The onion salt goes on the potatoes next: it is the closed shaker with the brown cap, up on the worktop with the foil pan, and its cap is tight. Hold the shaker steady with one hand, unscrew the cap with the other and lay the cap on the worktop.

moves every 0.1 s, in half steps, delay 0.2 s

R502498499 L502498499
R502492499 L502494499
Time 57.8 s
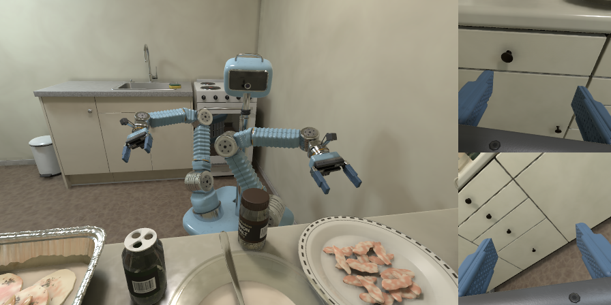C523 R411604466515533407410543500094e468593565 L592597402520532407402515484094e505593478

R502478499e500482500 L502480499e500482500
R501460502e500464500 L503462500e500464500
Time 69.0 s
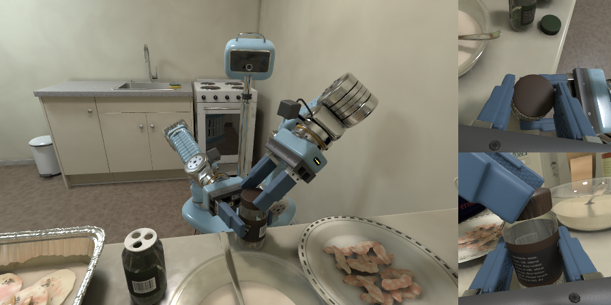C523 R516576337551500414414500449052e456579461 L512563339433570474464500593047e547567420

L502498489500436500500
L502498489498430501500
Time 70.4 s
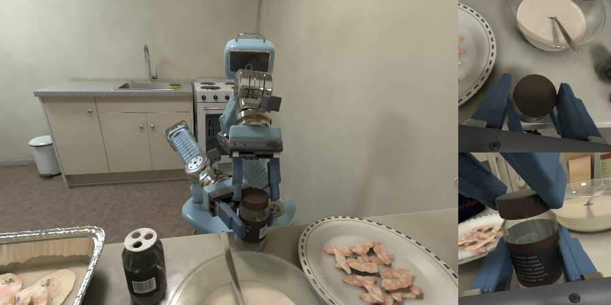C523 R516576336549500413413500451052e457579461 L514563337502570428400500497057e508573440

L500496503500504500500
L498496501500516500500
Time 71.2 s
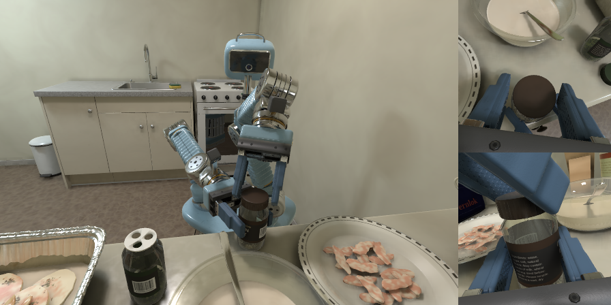C523 R516576336549500413413500451052e457579461 L513563337469570436410500544057e523565441

L495498506501586502500e599506415
L497494510500576503500e574520407
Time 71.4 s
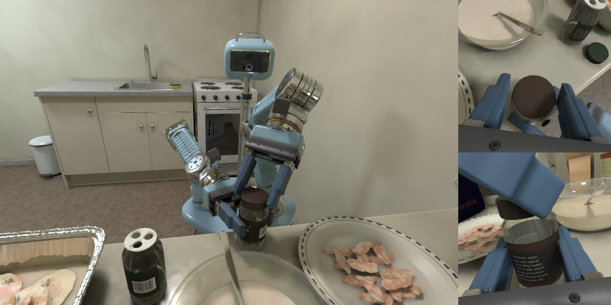C523 R516576336549500413413500451052e457579461 L512563337452570448427500568057e534564435

L500492510500562503500
L500494507498546501500
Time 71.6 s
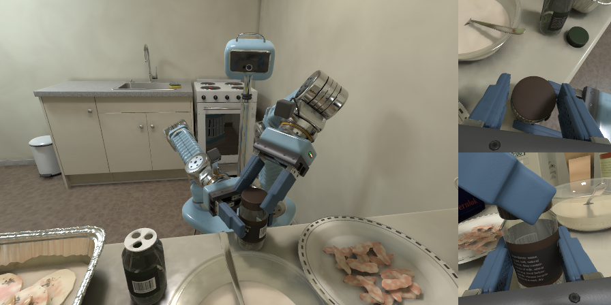C523 R516576336549500413413500451052e457579461 L512563337439570463447500585057e541565426

L502496506500530500460
L499498506500516500460
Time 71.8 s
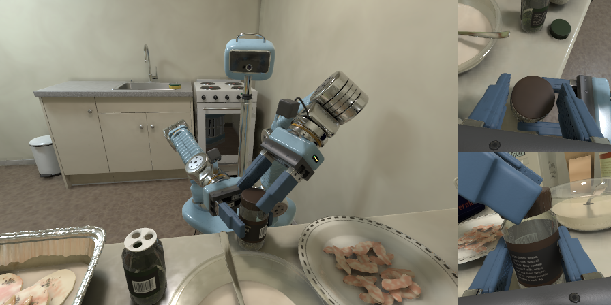C523 R516576336549500413413500451052e457579461 L512562338434570473462500593057e545568418

L498498504501506502460
L498498504501500502490
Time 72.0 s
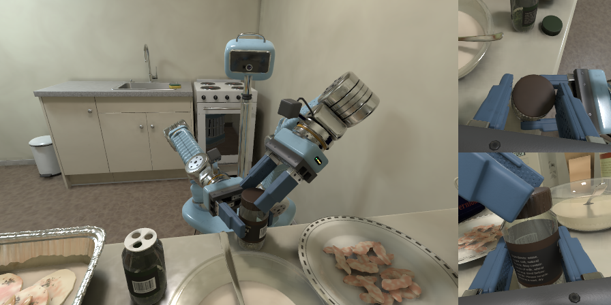C523 R516576336549500413413500451052e457579461 L512562338432570477469500595047e546570415

L497498502500496500490
L498498501500484500490
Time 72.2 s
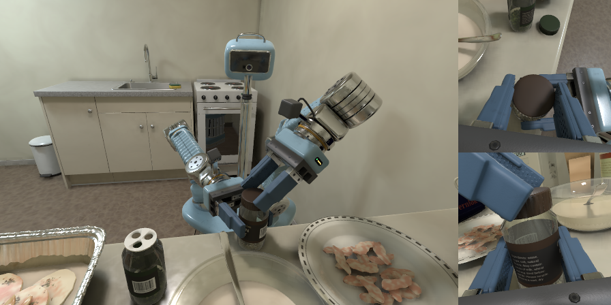C523 R516576336549500413413500451052e457579461 L512562338432570478469500595047e546570414

L500498500500470500500
L500498500501454502500
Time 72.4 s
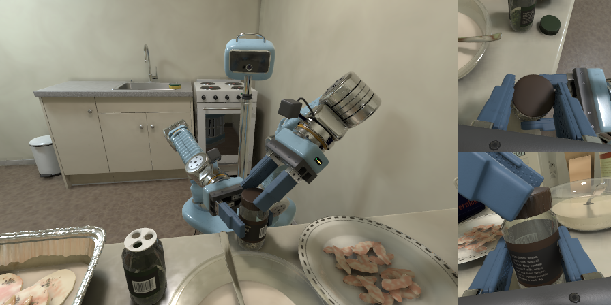C523 R516576336550500413413500450052e457579461 L512562338433570475466501594047e545569416

L502500499501442502500
L502500499500436500500
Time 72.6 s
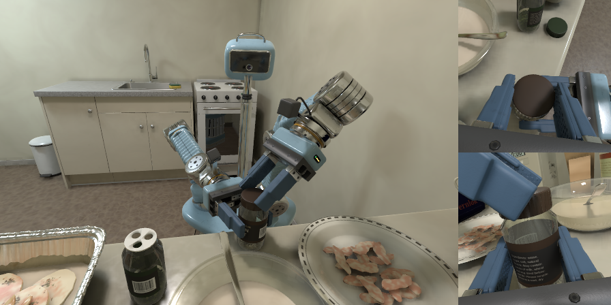C523 R515576336550500413413500450052e457579461 L512562338437570466453500588047e544566424

L503500498500432500500
L503498498501432502500e414504555
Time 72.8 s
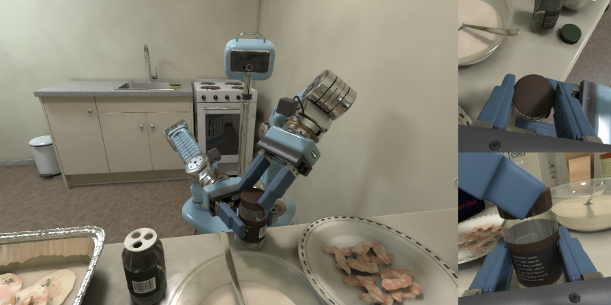C523 R515576335550500413413500450052e457579461 L512562337445570453436501577047e540563433

L504498499501432502500
L504498499501432502500
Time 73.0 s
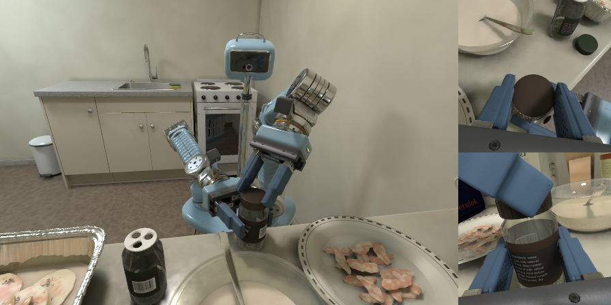C523 R516576335550500413413500450052e457579461 L513562337457570442420501560047e532563439

L506498501500432500500
L503498500498436501500
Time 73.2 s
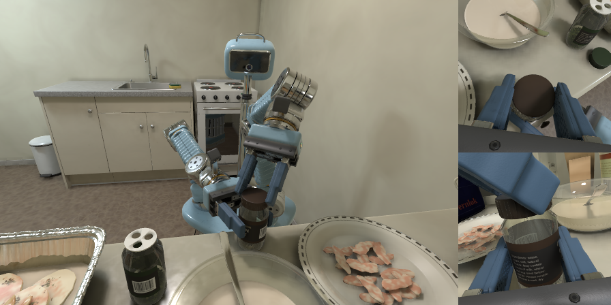C523 R516576335550500413413500450052e458579461 L513562337471570434409500541047e523565442

L503498500498442501500
L503498500500456500500
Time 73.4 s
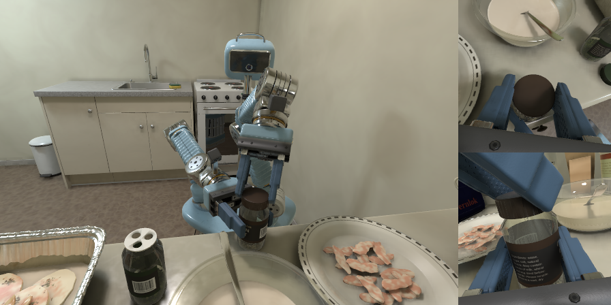C523 R516576335550500413413499450052e458579461 L514562337486570430402500520047e516568442

L504498502500470500510e459528477
L503498500500484500500
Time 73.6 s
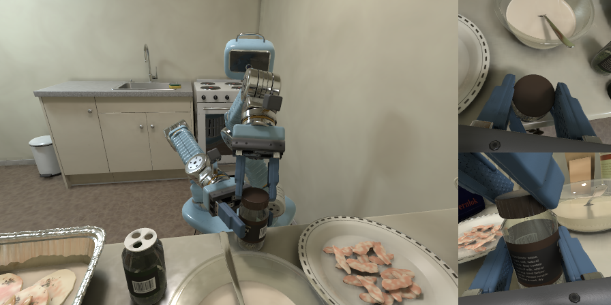C523 R516576335550500413413499450052e458579461 L514562337497570428400500504047e511571441

L498498501498494501500
hold
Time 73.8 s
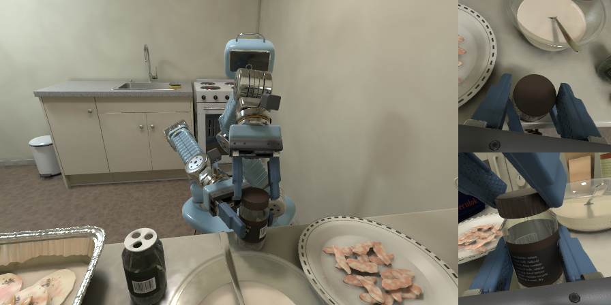C523 R516576336549500413413500451052e457579461 L514562337502570428400501497057e508573439

L500498503500502500500
L498498501500514500500
